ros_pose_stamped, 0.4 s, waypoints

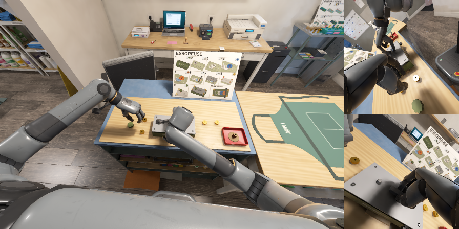R 489 25 90, 2 2 -100, 100 4 2, 10, tips 17 33 123, 25 60 124, 6 60 124, -13 42 56. L 465 236 115, 0 0 -100, -5 100 0, 20, tips 17 -29 124, 25 -65 125, 6 -65 125, -13 -41 66. Base. Head 6 53. Camera 124 8 643, 60 6 -80, 10 -99 0
right_pose: {position: {x: 0.4894, y: 0.0248, z: 0.0897}, orientation: {x: -0.692, y: -0.722, z: -0.014, w: 0.001}}
right_gripper: {position: 0.0103}
right_thumb: {thumb_x: 0.0165, thumb_y: 0.0332, thumb_z: 0.1229}
right_index: {index_x: 0.0247, index_y: 0.0599, index_z: 0.1245}
right_middle: {middle_x: 0.0056, middle_y: 0.0601, middle_z: 0.1241}
right_ring: {ring_x: -0.0135, ring_y: 0.0418, ring_z: 0.0564}
left_pose: {position: {x: 0.4649, y: 0.2356, z: 0.1154}, orientation: {x: -0.024, y: 1.000, z: 0.001, w: 0.001}}
left_gripper: {position: 0.0195}
left_thumb: {thumb_x: 0.0167, thumb_y: -0.0287, thumb_z: 0.1237}
left_index: {index_x: 0.0251, index_y: -0.0648, index_z: 0.1247}
left_middle: {middle_x: 0.0056, middle_y: -0.0647, middle_z: 0.1245}
left_ring: {ring_x: -0.0132, ring_y: -0.0407, ring_z: 0.0664}
base: {forward: 0.0000, left: 0.0000, turn_left: 0.000}
head: {pan: 0.105, tilt: 0.927}

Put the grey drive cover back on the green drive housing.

right_pose: {position: {x: 0.4898, y: 0.0247, z: 0.0805}, orientation: {x: -0.692, y: -0.722, z: -0.014, w: 0.001}}
right_gripper: {position: 0.0000}
right_thumb: {thumb_x: 0.0198, thumb_y: 0.0569, thumb_z: 0.1137}
right_index: {index_x: 0.0237, index_y: 0.0474, index_z: 0.1199}
right_middle: {middle_x: 0.0056, middle_y: 0.0488, middle_z: 0.1190}
right_ring: {ring_x: -0.0133, ring_y: 0.0418, ring_z: 0.0564}
left_pose: {position: {x: 0.4648, y: 0.2357, z: 0.1154}, orientation: {x: -0.024, y: 1.000, z: 0.001, w: 0.001}}
left_gripper: {position: 0.0192}
left_thumb: {thumb_x: 0.0167, thumb_y: -0.0285, thumb_z: 0.1238}
left_index: {index_x: 0.0248, index_y: -0.0649, index_z: 0.1247}
left_middle: {middle_x: 0.0056, middle_y: -0.0645, middle_z: 0.1245}
left_ring: {ring_x: -0.0134, ring_y: -0.0408, ring_z: 0.0659}
